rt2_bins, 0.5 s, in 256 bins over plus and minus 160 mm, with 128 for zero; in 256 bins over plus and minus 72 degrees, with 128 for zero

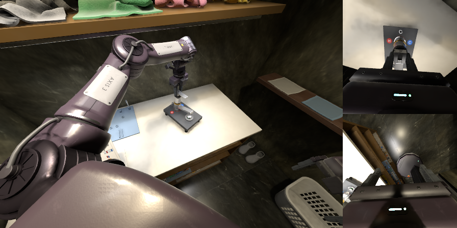R 354 -302 294, 0 0 -100, -87 -50 0, 110. L 650 275 216, 1 0 -100, 95 -33 1, 32. Base. Camera 121 35 687, 56 31 -77, 48 -88 0

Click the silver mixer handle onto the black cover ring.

0 128 128 128 128 128 128 0 128 128 119 128 128 128 255 128 128 128
